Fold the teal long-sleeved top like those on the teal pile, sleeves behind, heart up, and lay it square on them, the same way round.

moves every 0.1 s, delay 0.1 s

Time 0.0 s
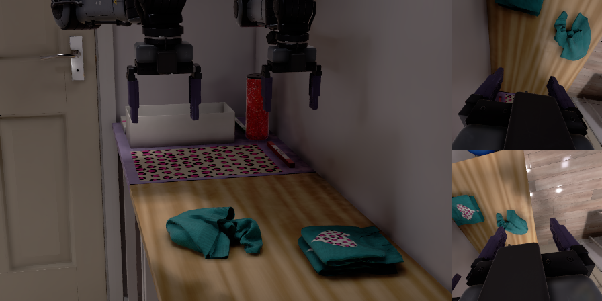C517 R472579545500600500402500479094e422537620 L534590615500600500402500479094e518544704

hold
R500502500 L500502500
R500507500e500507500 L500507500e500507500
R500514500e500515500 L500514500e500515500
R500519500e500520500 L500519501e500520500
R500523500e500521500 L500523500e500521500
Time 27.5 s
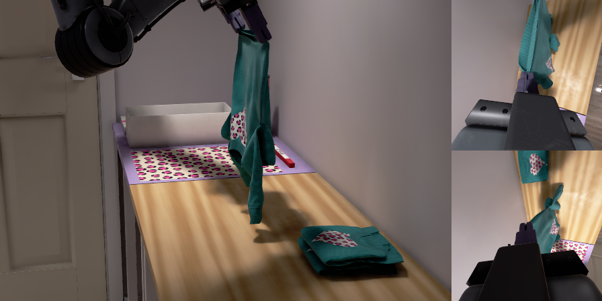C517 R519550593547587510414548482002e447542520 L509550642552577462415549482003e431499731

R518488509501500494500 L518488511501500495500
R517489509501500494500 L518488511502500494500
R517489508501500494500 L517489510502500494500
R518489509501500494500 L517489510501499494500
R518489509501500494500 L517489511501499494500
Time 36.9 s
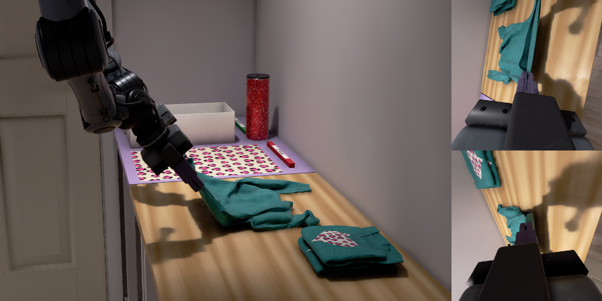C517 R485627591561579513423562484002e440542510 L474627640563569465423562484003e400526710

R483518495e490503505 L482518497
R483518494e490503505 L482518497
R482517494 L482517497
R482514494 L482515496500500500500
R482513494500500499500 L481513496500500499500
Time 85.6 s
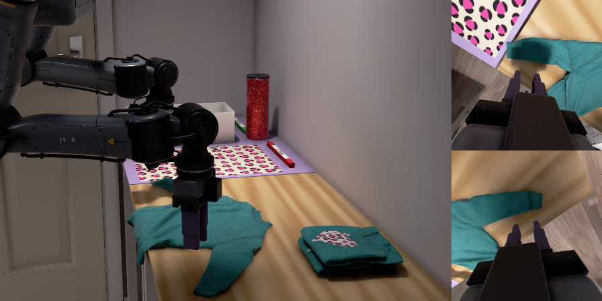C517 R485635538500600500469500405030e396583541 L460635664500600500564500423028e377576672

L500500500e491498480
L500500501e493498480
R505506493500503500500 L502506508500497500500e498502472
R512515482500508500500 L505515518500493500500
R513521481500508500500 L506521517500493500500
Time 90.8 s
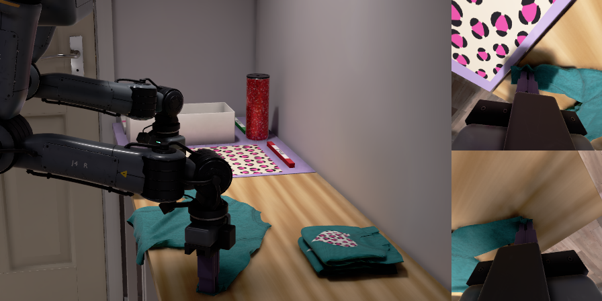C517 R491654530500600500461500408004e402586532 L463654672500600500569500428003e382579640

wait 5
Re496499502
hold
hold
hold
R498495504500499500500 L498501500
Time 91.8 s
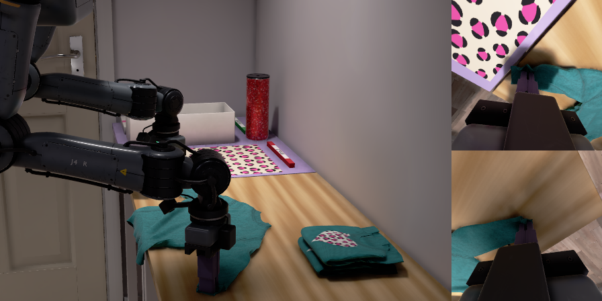C517 R491654530500600500461500408004e401585533 L463654672500600500569500428003e382579640

R498487508500498500500 L499500500
R499482510500497500500e496499497 L499499500
R500480510500497500500e497499495 L500498499
R499480510500497500500e499499494 L500497499
R499480508500497500500e500499495 L500497500
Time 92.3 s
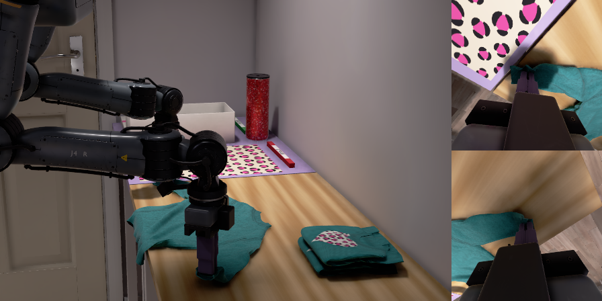C517 R491645535501600500465500406004e400585532 L463653672500600500569500428003e382579641

R499480509500497500500 L500497500
R499481510500497501500 L500497500
R498484513500495501500
R498486517501494500500
R496487518500494500500
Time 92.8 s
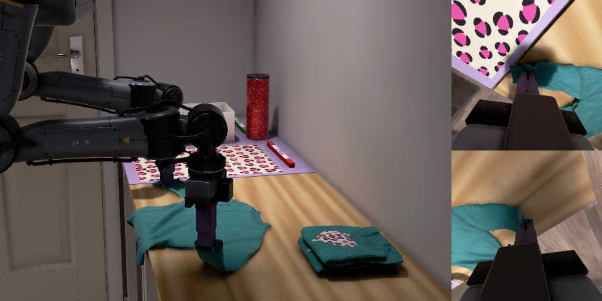C517 R490635541500600500472500404003e400585529 L463652672500600500569500428003e381579642

R496487518500493500500
R497487518500493500500
R497487519501493500500
R496488519500493500500
R496487519500493500500
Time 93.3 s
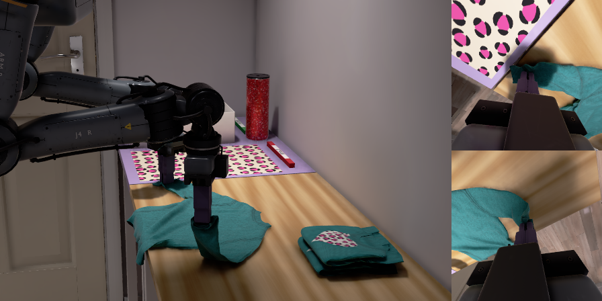C517 R488628551501600500484500401003e401585527 L463652672500600500569500428003e381579642

R496487518500493500500
R496487518501493500500
R496488518500493500500
R496488519500493501500
R496492521500493500500
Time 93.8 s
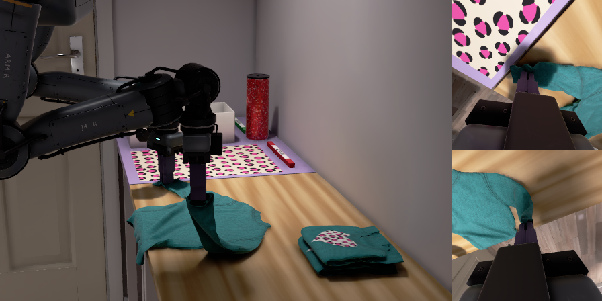C517 R486621562501600499498499400003e404586526 L462652672500600500569500428003e381579642

R495496523500492500500
R495498524500492500500
R495498524501492500500
R494498524501492500500
R494498524500491501500
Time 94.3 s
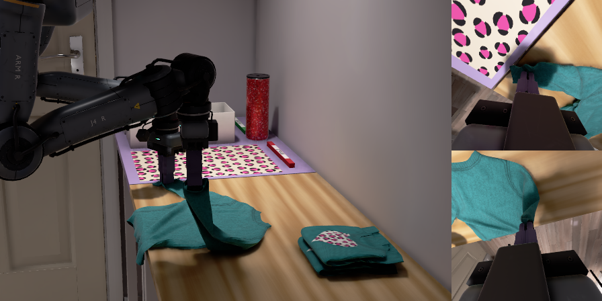C517 R483618574501600500513500401003e408586527 L463652672500600500569500428003e381579642

R495498524500491501500
R495497525501492500500 L500500501
R494498525500492500500
R494499524500492500500
R495503523500492500500
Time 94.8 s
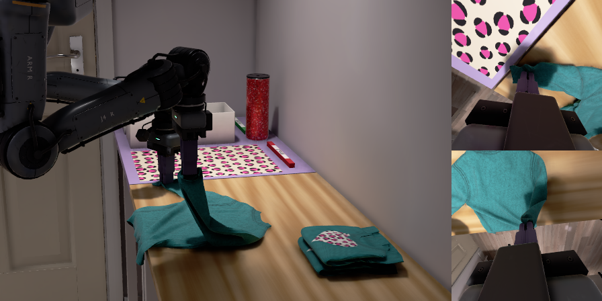C517 R480617588500600500528499404003e413587531 L462652672500600500569500428003e381579642

R495508522500492500500
R495510522501492500500
R495510522501492500500
R495510522500492500500
R496510522500492500500
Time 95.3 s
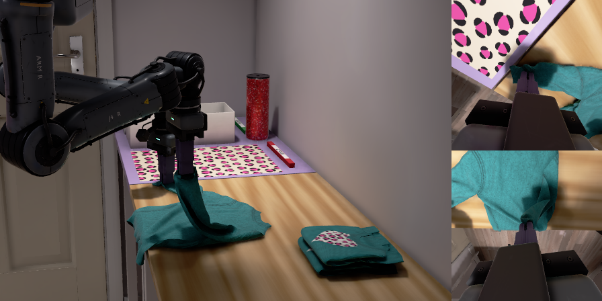C517 R478622600500600500542500409003e417587535 L462652672500600500569500428003e381579642

R495510522500492500500
R495510522500493500500
R495510522501493500500
R495510521501492500500
R495512520500492500500
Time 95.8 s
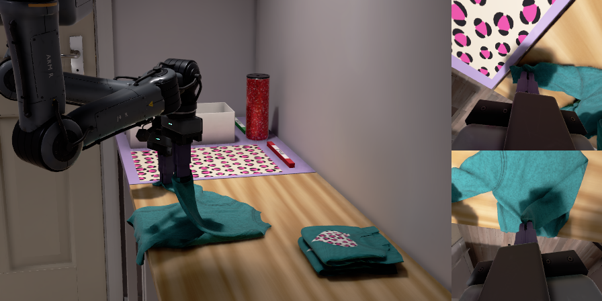C517 R475627613500600500555500416003e421587541 L463652672500600500569500428003e381579642

R496514519500493500500
R496515518500493500500
R496515517500493500500
R496514518501493500500
R496514518501493500500
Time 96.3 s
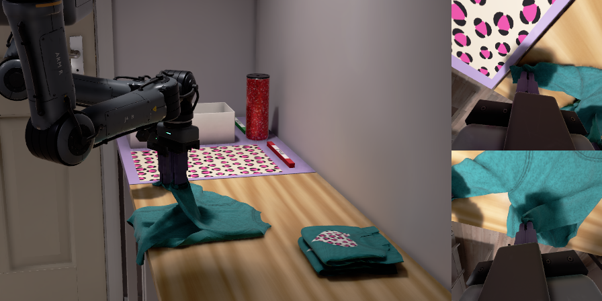C517 R473635623501600500566499425003e426586546 L462652672500600500569500428003e381579642

R496514518500493500500
R497513516500494500500
R498508510500496500500
R499503503
hold
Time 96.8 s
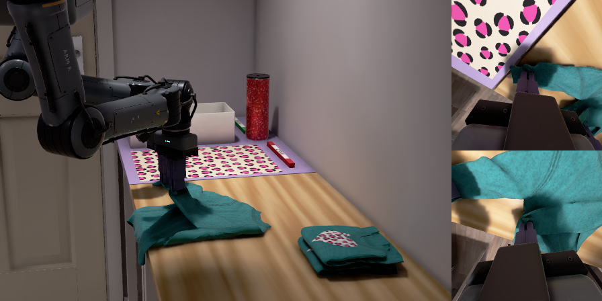C517 R471641631501600500573499432003e430585551 L462652672500600500569500428003e381579642

hold
L500500500
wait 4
R498501501500497500500
R496502500500494500500
R493501495500491500500
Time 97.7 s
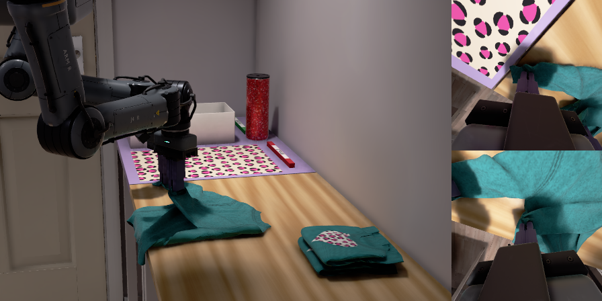C517 R471642631501600500575499434003e430585551 L462652672500600500569500428003e381579642

R491500488500489500500
R491500485500489500500
R491501485500489500500
R491500486500488501500
R491500486500488501500
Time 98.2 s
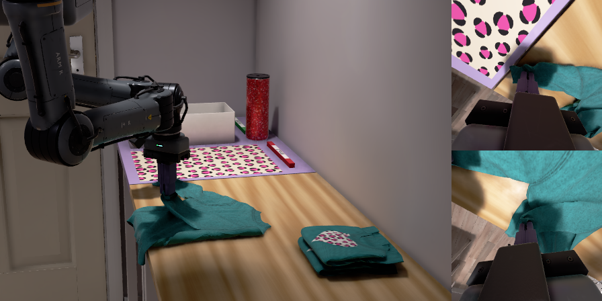C517 R466642624501600500587500450003e426586545 L462652672500600500569500428003e381579642

R492501485500489500500
R495502483500489500500
R496502483499488500500
R495501484499488500500
R495501484500489500500
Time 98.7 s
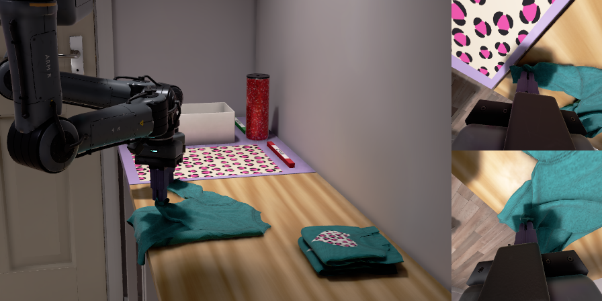C517 R462643616500600500596500471003e420587538 L462652672500600500569500428003e381579642

R496502483500489500500
R497504484500490500500
R498505485500491500500
R499505486500491500500
R499505485500491500500
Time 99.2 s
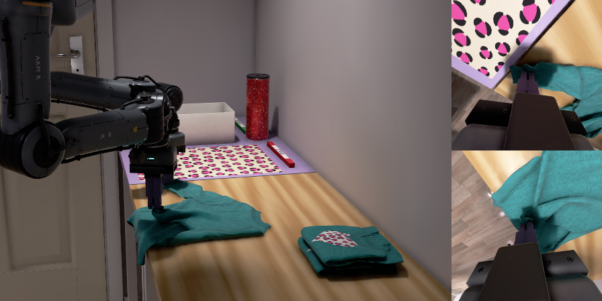C517 R461644607500600500599500490003e415587532 L462652672500600500569500428003e381579642

R499505485500491500500
R499505486500491500500
R500503492500494500500
R500501498
hold
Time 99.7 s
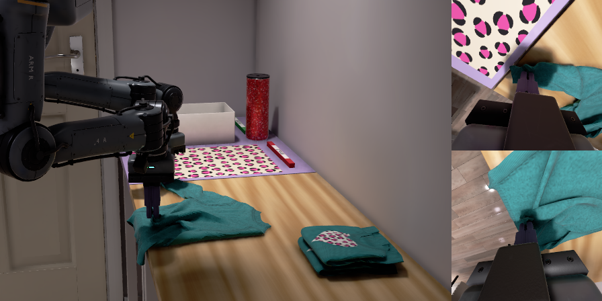C517 R460646601500600500600500504003e413587527 L462652672500600500569500428003e381579642

hold
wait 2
R498503498500499500500
R496506496500498500500
R495507494500498500500
R496506495500498500521
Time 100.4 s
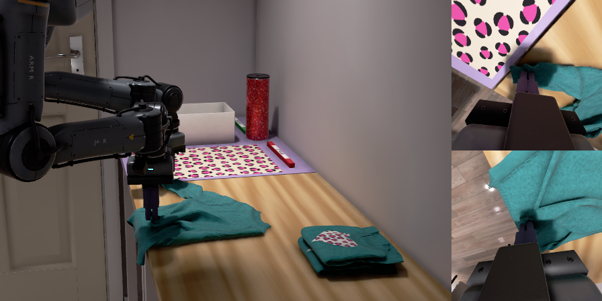C517 R459648600500600500600500505003e413587525 L462652672500600500569500428003e381579642

R498504497
hold
hold
hold
hold
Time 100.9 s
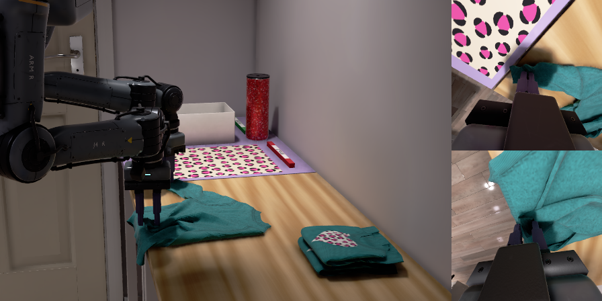C517 R458650598500600500600500507024e413587523 L462652672500600500569500428003e381579642

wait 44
R499499500
R494497499
R488495497500500500503
R485494496500500500503
R486494497500500500503
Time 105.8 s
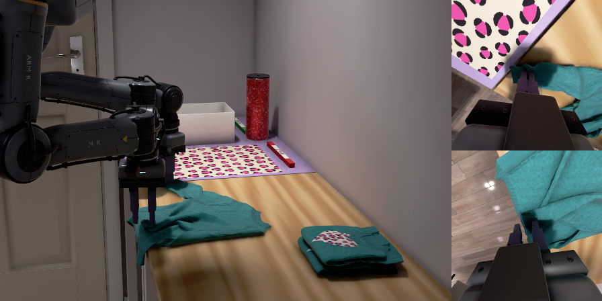C517 R455648597500600500600500507024e412586522 L462652672500600500569500428003e381579642

R492496499500500500503
hold
R500500500
hold
hold
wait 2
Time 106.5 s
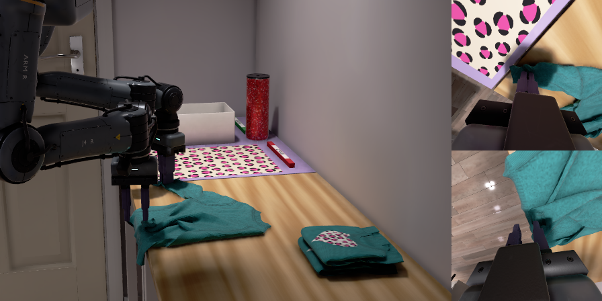C517 R452647597500600500600500507027e410586520 L462652672500600500569500428003e381579642

R497491497500502500500
R494482494500504500500
R492478492500504500500
R494479490499505500500
R500481482499507500500
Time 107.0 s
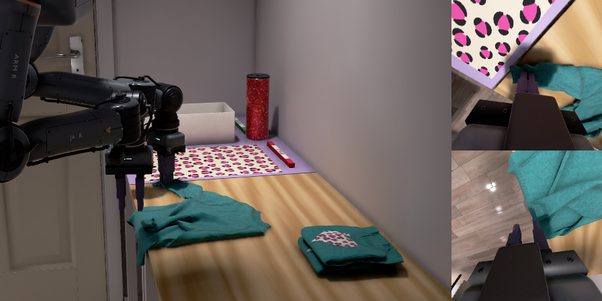C517 R449639594500600500600500502027e404585520 L462652672500600500569500428003e381579642

R505483472500509500503e472492496
R507483467500510500500e470490496
R507483467500510500500e472489497
R508483467500510500500
R508484467500510500500
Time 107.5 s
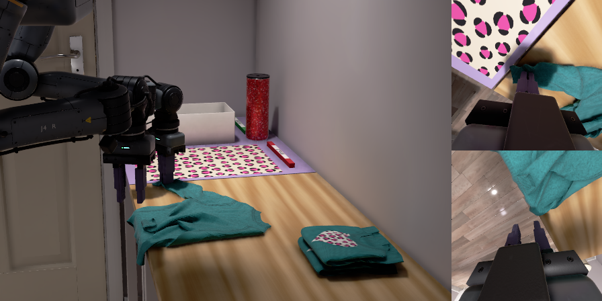C517 R452629578500600501599500484030e389580518 L462652672500600500569500428003e381578642

R507484468499510500500
R508484468499510500500
R513489468500510499500
R517495469500509499500
R519497470499508500500
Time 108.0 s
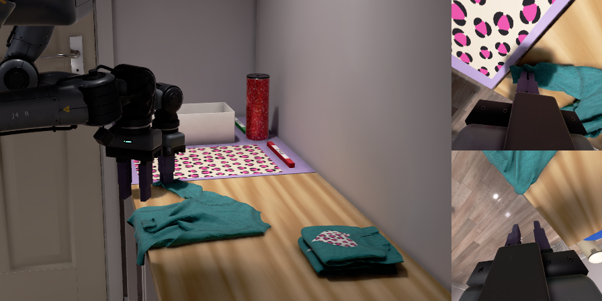C517 R458622558500600501593500464030e375574526 L462652672500600500569500428003e381578642

R519497470499508500500
R519497470500509500500
R519497470500509500500
R519497470499508499500
R518497472499508499500
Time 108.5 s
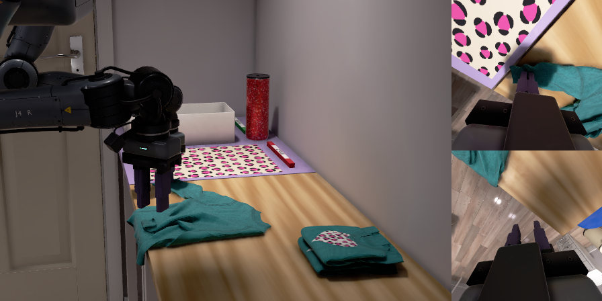C517 R467620543500600501587500450030e377575538 L462652672500600500569500428003e381578642

R511498483
R504500495
hold
hold
R500500498500506500500 L501490498500501500500
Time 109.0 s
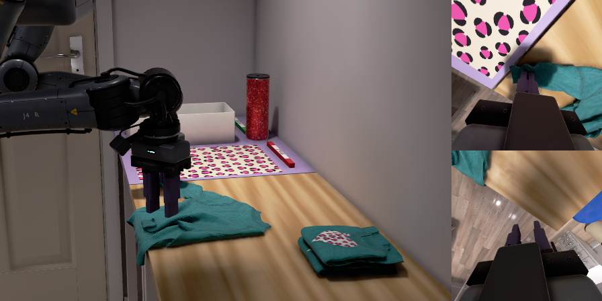C517 R470620537501600500584500446030e381577542 L462652672500600500569500428003e381578642

R500500497500511500500 L502480496
R499500497500513500500 L502477496500502501500
R499500496500513500500 L502478495500503501500
R499500496500513500500 L502478495500502500500
R499500496500512500500 L502478494499502500500
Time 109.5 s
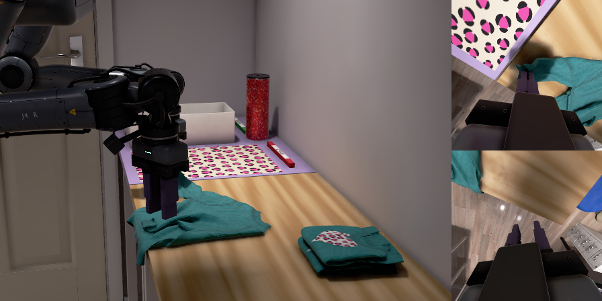C517 R470620535501600500571500429030e381577541 L463641670500600501567501426003e377578653

R499500496500511500500 L504481489499505500500
R500500497500509500500 L506484483500507500500
R500500498500508500500 L505486481500508500500
R499500498500508500500 L505485481500508500500
R499500497500507500500 L505485480500508500500
